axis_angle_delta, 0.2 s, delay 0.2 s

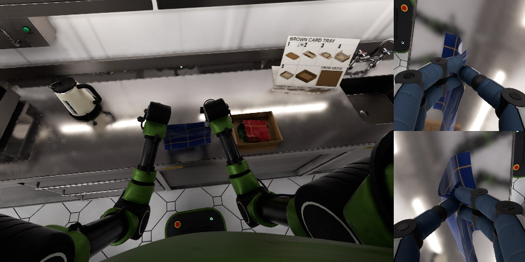R 539 -129 185, 6 5 -100, -99 12 -5, 0, tips 0 -9 145, 12 4 146, -12 4 146. L 541 96 198, 4 7 -100, 99 15 5, 0, tips 0 8 145, 12 -4 146, -12 -4 147. Base. Camera 98 -10 928, 48 -7 -88, -15 -99 0

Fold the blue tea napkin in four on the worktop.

right position: 4.7 0.0 -3.2; rotation: 0.16 0.98 0.14 2.6; thumb: 0.0 1.1 -0.5; index: 0.0 -0.8 -0.4; middle: 0.0 -0.8 -0.4
left position: 4.4 0.0 -3.3; rotation: -0.43 0.89 0.16 2.3; thumb: 0.0 -1.1 -0.5; index: 0.0 0.8 -0.3; middle: 0.0 0.8 -0.4
base: 0.0 0.0 0.0
